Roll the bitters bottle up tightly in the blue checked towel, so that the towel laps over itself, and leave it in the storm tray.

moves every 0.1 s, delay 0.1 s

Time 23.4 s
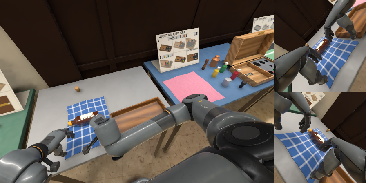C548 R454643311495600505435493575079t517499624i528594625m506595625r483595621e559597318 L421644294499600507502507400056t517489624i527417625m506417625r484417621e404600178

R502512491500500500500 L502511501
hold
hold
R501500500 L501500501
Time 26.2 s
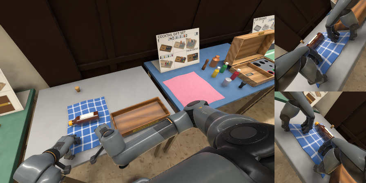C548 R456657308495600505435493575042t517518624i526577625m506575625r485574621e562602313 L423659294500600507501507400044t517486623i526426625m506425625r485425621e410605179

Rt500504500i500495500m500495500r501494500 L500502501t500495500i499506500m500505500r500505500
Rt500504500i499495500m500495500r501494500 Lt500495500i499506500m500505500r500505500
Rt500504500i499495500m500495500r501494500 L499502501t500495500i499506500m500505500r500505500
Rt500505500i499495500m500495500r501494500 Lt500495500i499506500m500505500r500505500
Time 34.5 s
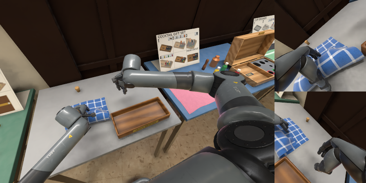C548 R478624365505599487442513580031t517523624i526570624m506570624r485570621e578574324 L427655335500600500535500406096t517509623i529397625m506397625r482397621e407611226

Lt500486501i499511500m500511500r501512500
Lt500490500i499511500m500512500r501512500
Li499510500m500512500r501512500
Li499511500m500512500r501512500
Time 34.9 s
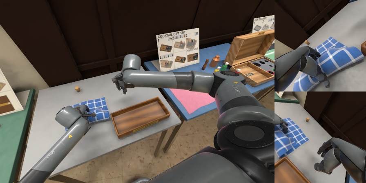C548 R478624365505599487442513580031t517523624i526570624m506570624r485570621e578574324 L427655335500600500535500406074t517498625i528408625m506407625r483408621e407611226

Lt500498498i499510500m500512500r501512500
Lt500492500i499510500m500505500r500505500
Lt500489500i500504500m500505500r500504500
L501500499t500489500i500504500m500504500
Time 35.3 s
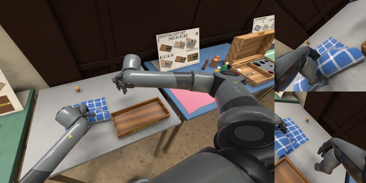C548 R478624365505599487442513580031t517523624i526570624m506570624r485570621e578574324 L427655335500600500535500406058t517494624i527420625m506420625r485421621e407611226

Lt500493500i500506499m500503499r500505500
Lt501476497i499515497m500508498r501506500
L500500500t503461492i498524495m500512497
L500497501497499499500t503457489i498525494m500513497r501507499
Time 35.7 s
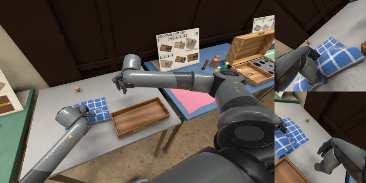C548 R478624365505599487442513580031t517523624i526570624m506570624r485570621e578574324 L427655335500600500535500406054t517492624i526421625m506422624r485423621e407611226

L499492502492499497500t503457489i498526494m500514497
L499490504487500496500t503457489
L498492506484501495500i498527494m500515497
L498493507483500494500t503461491i498525495r500506499
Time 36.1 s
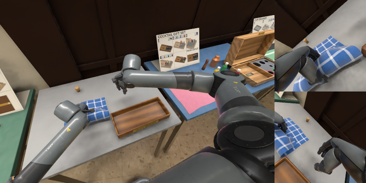C548 R478624365505599487442513580031t517523624i526570624m506570624r485570621e578574324 L427653336504599489535489407052t517490624i526421625m506422625r485423621e406609232

L498494507482500493500t502466493i498523496m500514497r500505499
L498495507482500494500t502470495i498520496m500512497r500504499
L498497507483500494500t501474496i499518496m500511497
L498499506483500494500t501478497i499516497m500510498r500503499
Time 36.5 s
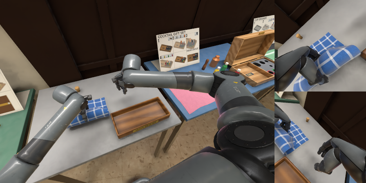C548 R478624365505599487442513580031t517523624i526570624m506570624r485570621e578574324 L426651338514592464533461414053t517491624i526422625m506423625r485423621e408604246

L498501506483500494500t501480498i499515498m500509498
L498502506483500494500t501477498i499516498m500510498
L498503505483500494500t502471496i498519496m500511497
L499503505484500494500t502467495i498520496m500512497r500503500
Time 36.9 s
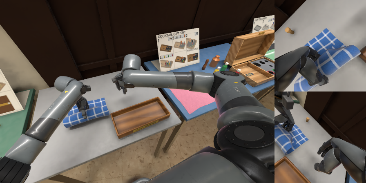C548 R478624365505599487442513580031t517523624i526570624m506570624r485570621e578574324 L425651339522578442528437427054t517492624i526422625m506423625r485423621e413597260

L499502504486500495500
L499501502490500497500i498520496
Lr500504499
hold
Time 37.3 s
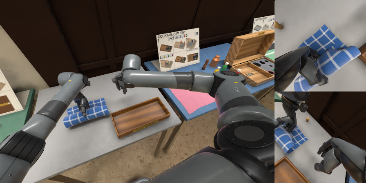C548 R478624365505599487442513580031t517523624i526570624m506570624r485570621e578574324 L425652340528562427522421442053t516492624i526422625m506423625r485423621e422587273

hold
L499499500500500500500
hold
hold
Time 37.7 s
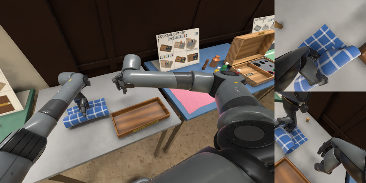C548 R478624365505599487442513580031t517523624i526570624m506570624r485570621e578574325 L425652340528562426522421442053t516492624i526422625m506423625r485423621e423587274

hold
hold
L499496501507500503500t503468495
L498495503515500505500t502473496i499516497m500509498r500501500
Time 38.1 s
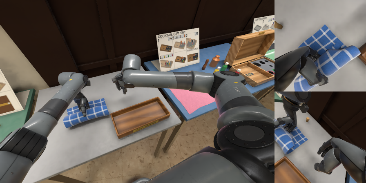C548 R478624365505599487442513580031t517523624i526570624m506570624r485570621e578574324 L425652341528562426522421442053t516492624i526422625m506423625r485423621e423587274

L498495504518500506500t501486499i500504499m500500499r500496500
L498495505517500506500t501498500i501494499m500492499r499491500e481514476
L498494508517500506500t501502500i501492499m500491499r499491500
L497493510517500506500i501493499m500493499r499493500
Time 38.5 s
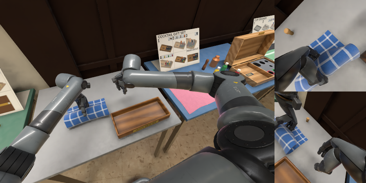C548 R478624365505599487442513580031t517523624i526570624m506570624r485570621e578574325 L424651343521579443528439426056t516491624i527418625m506419625r484418621e414595263

L496494511517500506500t500503500i500496500r500497500
L495494513517500506500i500499500m500499500
L494493516517500506500r500501500
L493493517516499505500m500501500
